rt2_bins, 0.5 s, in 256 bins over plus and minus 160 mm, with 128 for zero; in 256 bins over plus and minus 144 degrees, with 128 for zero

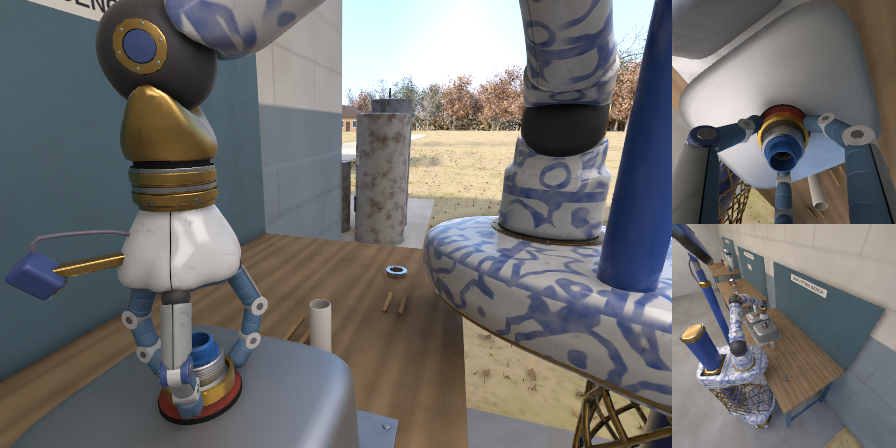R 181 520 144, -1 1 -100, 85 -53 -1, 53, tips 0 -35 147, 29 16 146, -31 17 146. Base. Camera -91 616 349, 69 -67 -27, -70 -72 0

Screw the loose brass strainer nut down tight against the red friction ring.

0 128 127 128 128 128 138 148 128 116 131 143 135 132 116 137 131 128 128 128
